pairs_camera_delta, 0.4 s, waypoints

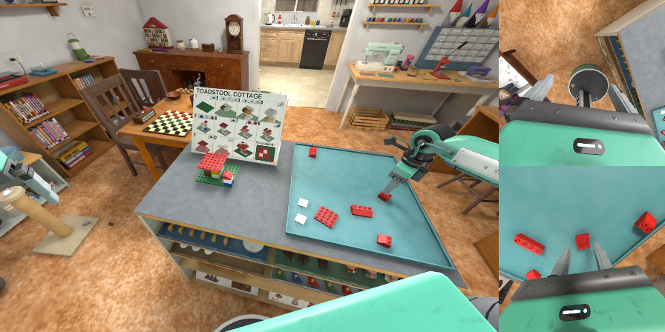R 505 77 642, 0 73 68, 83 -38 41, 46. L -449 88 340, 0 73 68, 81 -39 43, 110. Base. Camera 561, 0 -73 -68

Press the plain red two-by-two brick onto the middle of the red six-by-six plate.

R: position x=+4 y=+1 z=+0 rotation rx=+0.0 ry=+0.4 rz=-0.2 | L: position x=+0 y=+0 z=+0 | base forward=+0 left=+0 turn_left=+0.0
